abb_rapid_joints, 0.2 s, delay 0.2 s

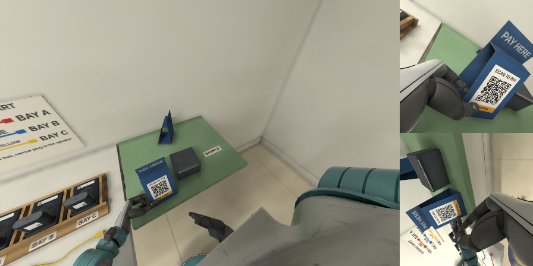R joints -42 29 -29 122 42 16 121, 253 -103 97, 69 58 43, 50 5 -87, 6, tips 15 32 124, 15 62 126, 6 43 74. L joints 8 27 -42 103 36 -18 74, 407 -1 40, 4 -96 -28, -97 -11 23, 10, tips 15 -29 124, 15 -64 125, 7 -43 71. Torso joints 331. Base. Camera 130 -46 592, 62 -40 -68, -54 -84 0
T_ROB_R: MoveAbsJ [-41.6,29.3,-29.2,122.3,42.2,16.1,121.3], vmax, fine, tool0;
T_ROB_R: g_MoveTo 6.0;
T_ROB_R: Set_thumb [15.2,31.9,124.0];
T_ROB_R: Set_index [15.2,62.3,125.8];
T_ROB_R: Set_middle [6.3,43.4,73.8];
T_ROB_L: MoveAbsJ [7.8,27.1,-42.4,103.2,36.2,-17.7,74.5], vmax, fine, tool0;
T_ROB_L: g_MoveTo 9.5;
T_ROB_L: Set_thumb [15.4,-29.1,124.2];
T_ROB_L: Set_index [15.2,-64.0,125.2];
T_ROB_L: Set_middle [6.8,-43.2,71.2];
Set_torso [330.9];
Set_base [0.0,0.0,0.0];

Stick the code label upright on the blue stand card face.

T_ROB_R: MoveAbsJ [-41.7,29.3,-29.2,122.3,42.2,16.1,121.3], vmax, fine, tool0;
T_ROB_R: g_MoveTo 6.1;
T_ROB_R: Set_thumb [15.1,32.3,124.0];
T_ROB_R: Set_index [14.7,62.1,125.7];
T_ROB_R: Set_middle [5.8,43.5,73.1];
T_ROB_L: MoveAbsJ [6.6,36.8,-39.7,111.3,41.3,-18.4,76.5], vmax, fine, tool0;
T_ROB_L: g_MoveTo 9.6;
T_ROB_L: Set_thumb [15.4,-28.6,124.2];
T_ROB_L: Set_index [15.5,-63.6,125.6];
T_ROB_L: Set_middle [6.4,-43.2,73.7];
